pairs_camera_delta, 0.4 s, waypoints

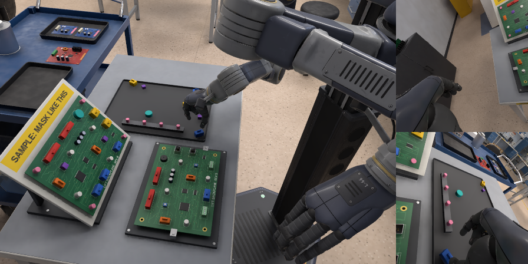R -8 -38 1006, -3 72 70, -75 -48 45, 26, tips 15 18 124, 16 76 125, 6 44 74, -10 40 66, -22 39 59. L 184 153 486, -4 71 70, 94 -21 26, 96, tips 15 12 123, 21 -106 124, 4 -106 125, -13 -107 122, -28 -104 102. Base. Camera 751, 4 -71 -70

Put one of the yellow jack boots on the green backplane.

R: position x=-35 y=-93 z=+108 rotation rx=-0.3 ry=+11.5 rz=+11.5 grip=+1 thumb thumb_x=+0 thumb_y=+1 thumb_z=+0 index index_x=+0 index_y=+0 index_z=+0 middle middle_x=+0 middle_y=+0 middle_z=+0 ring ring_x=+0 ring_y=+0 ring_z=+0 little little_x=+0 little_y=+0 little_z=+0 | L: position x=+0 y=+0 z=+0 rotation rx=-0.1 ry=+0.0 rz=+0.0
